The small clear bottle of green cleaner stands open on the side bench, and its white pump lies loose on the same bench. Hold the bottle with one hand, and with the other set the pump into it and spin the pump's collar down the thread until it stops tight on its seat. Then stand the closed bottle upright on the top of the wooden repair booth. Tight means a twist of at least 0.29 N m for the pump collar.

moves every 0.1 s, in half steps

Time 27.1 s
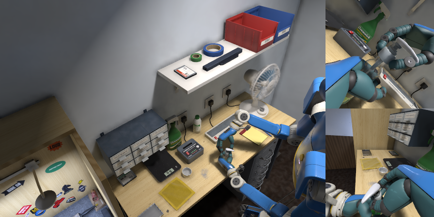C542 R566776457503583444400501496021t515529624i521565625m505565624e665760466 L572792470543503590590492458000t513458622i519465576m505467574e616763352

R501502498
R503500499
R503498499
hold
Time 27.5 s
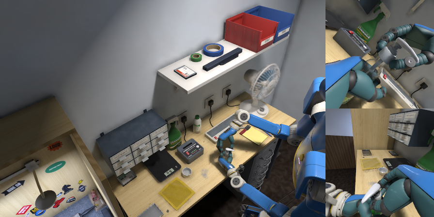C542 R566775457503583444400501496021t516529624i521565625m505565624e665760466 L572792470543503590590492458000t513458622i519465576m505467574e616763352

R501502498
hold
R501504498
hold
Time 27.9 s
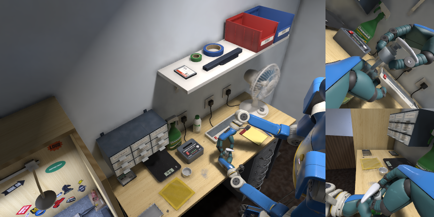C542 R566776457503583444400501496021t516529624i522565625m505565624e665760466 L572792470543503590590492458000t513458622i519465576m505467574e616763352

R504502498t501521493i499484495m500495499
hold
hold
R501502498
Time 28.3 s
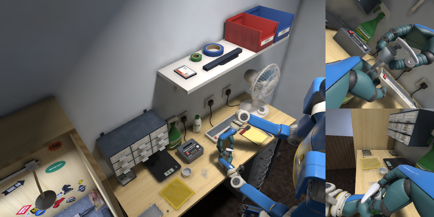C542 R566776457503583444400500496021t515529624i522565625m505565625e665760466 L573792470543503590590492458000t513458622i519465576m505467574e616763352

R503500499
R504498500
hold
R501500498
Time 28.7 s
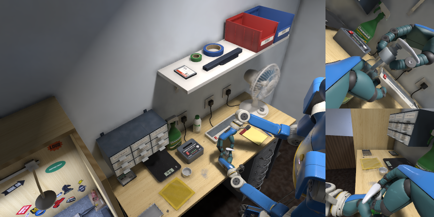C542 R567775457503583444400501496021t515529624i522566625m505565625e665760466 L573792470542503590590492458000t513458622i519465576m505467574e616763352

R501502498
hold
R501504498
R504502498
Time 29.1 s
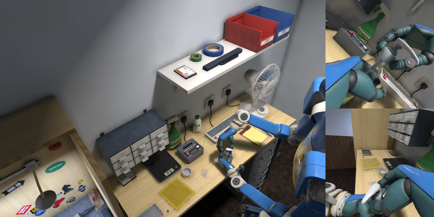C542 R567776457503583444400501496021t515529624i522565625m505565625e665760466 L572792470542503590590492458000t513458622i519465576m505467574e616763352

R506500497
R503500499
hold
R500502500
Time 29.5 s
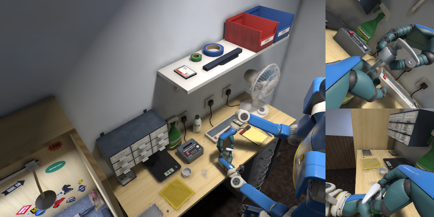C542 R567775457503583444400501496021t515529624i522565625m505566625e665760466 L572792470542503591590492458000t513458622i519465576m505467574e616763352

hold
R501504498
R504502498
R506500497
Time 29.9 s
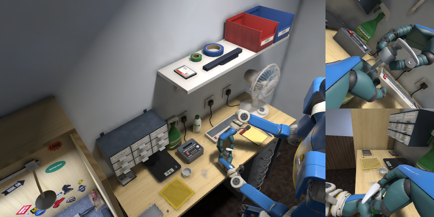C542 R567776457503583444400500496021t515529624i522566625m505566625e665760466 L573792470543503590590492458000t513458622i519465576m505467574e616763352

R504500498
hold
R499502497
Ri498483494m500493497
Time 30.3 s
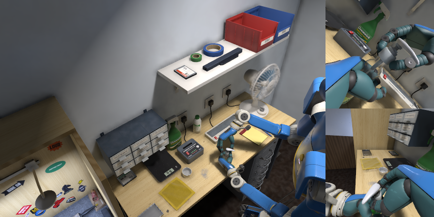C542 R567776457503583444400501496021t515529624i522565625m505566625e665760466 L572792470542503591590492458000t513458622i519465576m505467574e616763352

R501504498
R504502498
R506500494
R502500497
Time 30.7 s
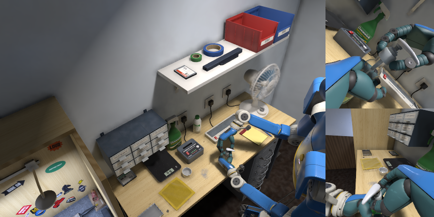C542 R567775457503583444400500496021t514529624i521565625m505565624e665760466 L573792470542503591590492458000t513458622i519465576m505467574e616763352

hold
R500502500
hold
R501504498
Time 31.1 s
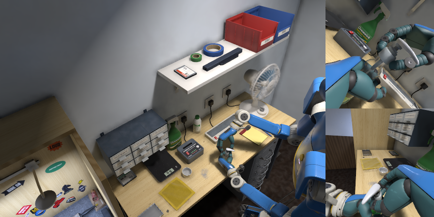C542 R567776457503583444400500496021t514529624i521565625m505565624e665760466 L572792470542503591590492458000t513458622i519465576m505467574e616763352

R502502497
R503500495
R502500497
hold
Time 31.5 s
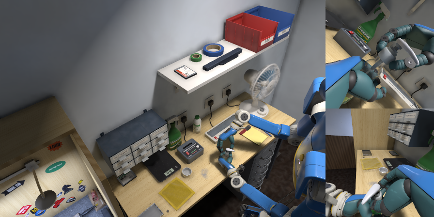C542 R567775457503583444400501496021t514529624i521565625m505565624e665760466 L572792470542503591590492458000t513458622i519465576m505467574e616763352

R501502498t504521493m500494498
hold
R501504498
R502502497
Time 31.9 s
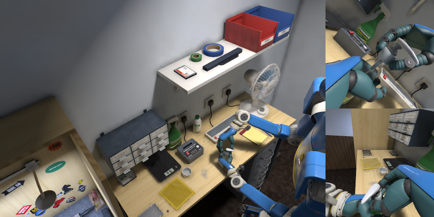C542 R567776457503583444400500496021t515529624i521565625m504565624e665760466 L572792470542503591590492458000t513458622i519465576m505467574e616763352

R501500494
R500500496
hold
hold
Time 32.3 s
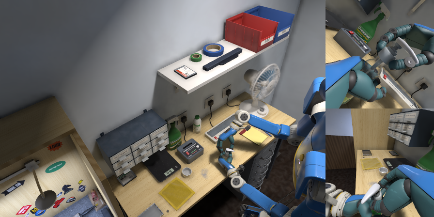C542 R566776457503583444400501496021t515529624i521565625m504565624e665760466 L572792470542503591590492458000t513458622i519465576m505467574e616763352

R501502498
R501504498
R502502497
R500498496
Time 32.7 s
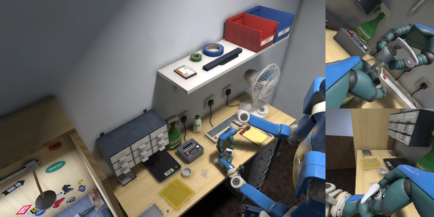C542 R566776457503583444400500496021t515529624i521565625m504565624e665760466 L572792470542503590590492458000t513458622i519465576m505467574e616763352

R499500497
hold
R501502498
Rt502522493i500484495
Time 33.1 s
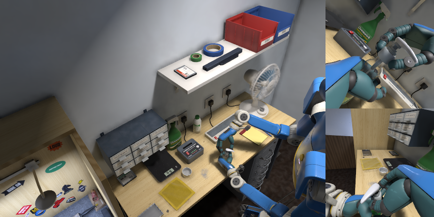C542 R566776457503583444400501496021t516528624i521565625m504564624e665760466 L572792470543503590590492458000t513458622i519465576m505467574e616763352

hold
hold
R499498497
R499500497
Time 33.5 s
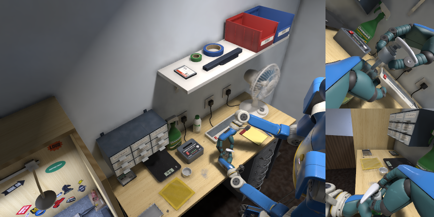C542 R566776457503583444400501496021t515529624i522565625m504565624e665760466 L572792470543503590590492458000t513458622i519465576m505467574e616763352

hold
R501502498
hold
R501504498
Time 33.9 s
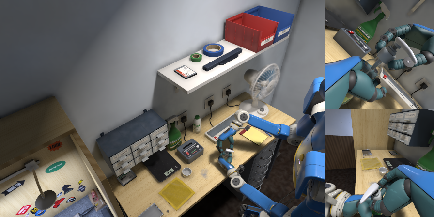C542 R566776457503583444400501496021t515529624i522565625m504564624e665760466 L572792470543503590590492458000t513458622i519465576m505467574e616763352

R501502498
R501502498499500497500
hold
hold
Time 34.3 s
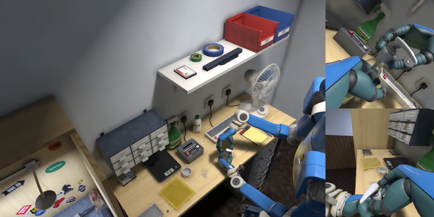C542 R566776457504582443400502496021t516529624i522565625m504564624e664760467 L572792470543503590590492458000t513458622i519465576m505467574e616763352

R501500498
hold
Rt501522493m500496499
hold
R501498498
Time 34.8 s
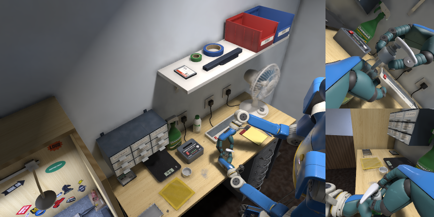C542 R566776457504582443400502496021t515529624i522565625m504565624e664760467 L572792470543503590590491458000t513458622i519465576m505467574e616763352

hold
R499496497
R501496498
R503496499
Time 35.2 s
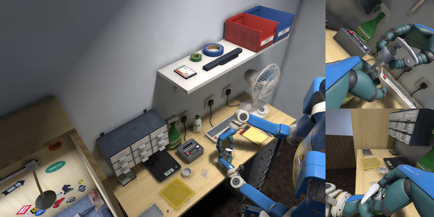C542 R566776457504582443400502496021t515529624i522565625m504565624e664760467 L572792470543503590590492458000t513458622i519465576m505467574e616763352

R503496499
R502494497
R500496496
R500500496
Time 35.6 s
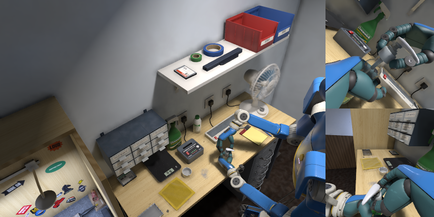C542 R566775457504582443400502496021t514529624i522565625m504565625e664760467 L572792470543503590590492458000t513458622i519465576m505467574e616763352

R502502497
R502502497
R501502498
R501502498
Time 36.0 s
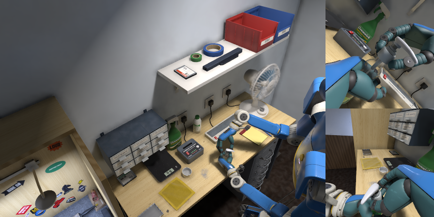C542 R566776457504582443400502496021t514529624i522565625m504565625e664760467 L572792470543503590590492458000t513458622i519465576m505467574e616763352

hold
R502498497
R500498496
R498498496
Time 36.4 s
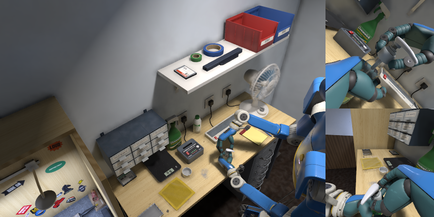C542 R566776457504582443400502496021t514529624i522565625m504565624e664760467 L572792470543503590590492458000t513458622i519465576m505467574e616763352

R497496498
hold
R499498497
R499500497
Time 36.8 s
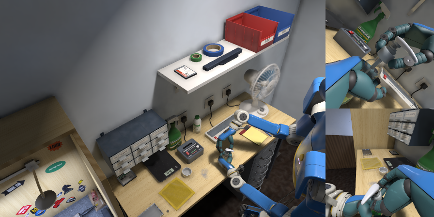C542 R566775457504582443400502496021t514529624i522565625m504565625e664760467 L572792470543503590590492458000t513458622i519465576m505467574e616763352

hold
R501500498
R501502498
Rt504522493m501495498
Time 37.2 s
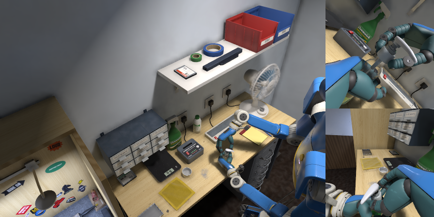C542 R566776457504582443400502496021t514529624i522565625m504565624e664760467 L572792470543503590590492458000t513458622i519465576m505467574e616763352

R501504498
hold
hold
hold
